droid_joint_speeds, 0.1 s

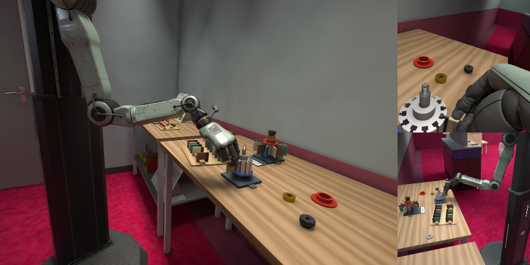R joints -43 7 97 -25 -64 68, 555 361 98, 17 38 -91, 96 -26 7, 0, tips 19 46 149, 31 65 150, 8 66 149, -14 52 67. Torso joints 768. Base. Camera 923 -235 372, -66 71 -24, 73 69 6

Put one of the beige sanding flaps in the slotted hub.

[-0.21, 0.04, -0.09, -0.39, -0.24, 0.61, 1.00, 0.000, 0.000, 0.000, 0.000, 0.000, 0.000, 0.000, 0.000, 0.000, 0.000, 0.000, 0.000, 0.000, 0.000, 0.000, 0.00]
